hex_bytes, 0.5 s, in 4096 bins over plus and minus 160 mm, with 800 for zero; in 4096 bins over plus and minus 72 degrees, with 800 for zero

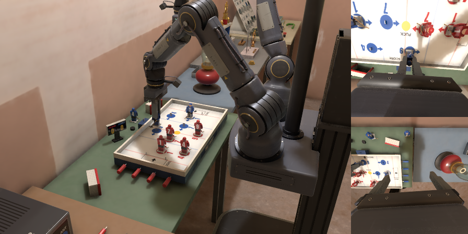R 25 423 1513, 0 100 0, 32 0 95, 110. L -75 629 1199, 0 100 0, -41 0 -91, 13. Base. Camera 746, 0 47 88, 100 0 0

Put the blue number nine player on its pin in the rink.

80080080080080080000080280B83A7FE801807FF5800800800
